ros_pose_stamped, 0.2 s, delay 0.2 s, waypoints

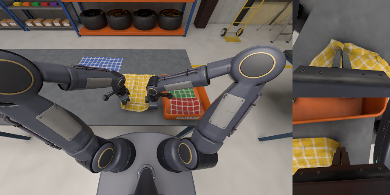R 329 -40 872, -1 0 -100, -100 0 1, 2. L 359 145 881, 0 1 -100, 83 56 0, 4. Base. Head 0 58. Camera 41 0 1452, 53 0 -85, 0 -100 0
right_pose: {position: {x: 0.3288, y: -0.0401, z: 0.8718}, orientation: {x: 0.707, y: -0.707, z: -0.001, w: 0.003}}
right_gripper: {position: 0.0019}
left_pose: {position: {x: 0.3593, y: 0.1445, z: 0.8809}, orientation: {x: -0.470, y: -0.882, z: -0.003, w: 0.001}}
left_gripper: {position: 0.0038}
base: {forward: 0.0000, left: 0.0000, turn_left: 0.000}
head: {pan: -0.001, tilt: 1.012}

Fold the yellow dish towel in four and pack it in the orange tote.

right_pose: {position: {x: 0.3288, y: -0.0401, z: 0.8717}, orientation: {x: 0.708, y: -0.707, z: 0.001, w: 0.002}}
right_gripper: {position: 0.0000}
left_pose: {position: {x: 0.3616, y: 0.1562, z: 0.8845}, orientation: {x: -0.440, y: -0.898, z: -0.004, w: 0.003}}
left_gripper: {position: 0.0061}
base: {forward: 0.0001, left: -0.0006, turn_left: 0.000}
head: {pan: 0.000, tilt: 1.011}
